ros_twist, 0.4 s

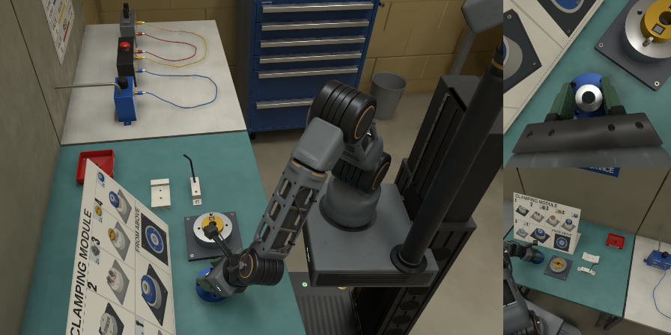R 428 225 47, 54 -39 -75, -57 -82 1, 44. Base. Camera 390 777 903, -5 -73 -68, -100 3 4

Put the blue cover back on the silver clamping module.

twist: {linear: {x: 0.008, y: -0.128, z: 0.114}, angular: {x: 0.00, y: 0.00, z: 0.00}}
gripper: {position: 0.031}
cmd_vel: {linear: {x: 0.000, y: 0.000}, angular: {z: 0.000}}
